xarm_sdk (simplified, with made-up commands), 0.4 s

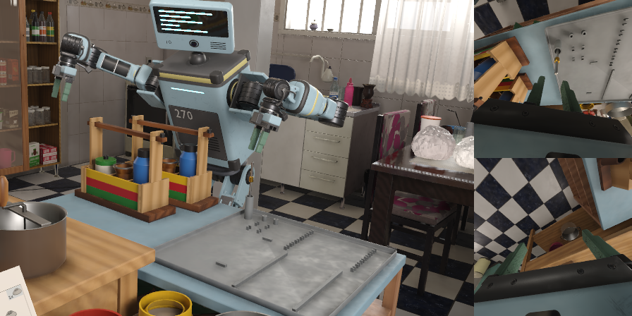R 492 -375 1111, 23 -8 -97, 34 94 1, 110. L 355 459 1033, 27 -14 -95, 43 90 -1, 33. Base. Camera 1800 1313 1397, -82 -52 -23, -55 83 7
right.set_servo_cartesian([492.4, -374.7, 1111.2, 179.5, 14.3, 159.9])
right.set_gripper_position(849)
left.set_servo_cartesian([354.7, 459.3, 1033.1, -179.7, 17.9, 154.5])
left.set_gripper_position(251)
base.move(0.0, 0.0, 0.0)

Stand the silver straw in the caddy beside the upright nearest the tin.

right.set_servo_cartesian([493.1, -375.0, 1110.1, 179.6, 14.3, 159.9])
left.set_servo_cartesian([354.6, 465.1, 1005.9, -179.7, 17.5, 157.2])
base.move(0.0, 0.1, 0.0)
